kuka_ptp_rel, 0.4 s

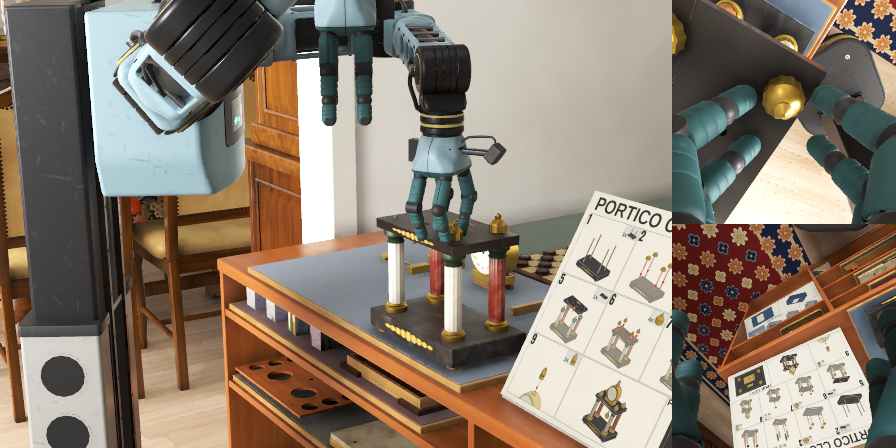R joints 129 72 -84 135 130 -110 -19, 268 -232 424, 0 0 -100, 0 100 0, 112, tips 19 -66 131, 19 66 131, -19 66 131, -19 -66 131. L joints 93 28 -98 111 -90 83 -39, 395 43 207, 0 0 -100, -52 -85 0, 33, tips 19 25 131, 19 -24 131, -19 -24 131, -19 24 131. Torso joints 746. Base. Camera 276 -1463 603, -2 97 -25, 100 1 -2

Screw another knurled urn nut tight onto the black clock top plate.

R: PTP_REL {A1 0.12, A2 -0.13, A3 0.10, A4 -0.23, A5 0.17, A6 -0.16, A7 0.01}
L: PTP_REL {A1 0.14, A2 -2.83, A3 0.28, A4 -1.95, A5 0.57, A6 0.07, A7 47.47}
L: GRIP(32.6)
SET_torso({t1 -1.5})
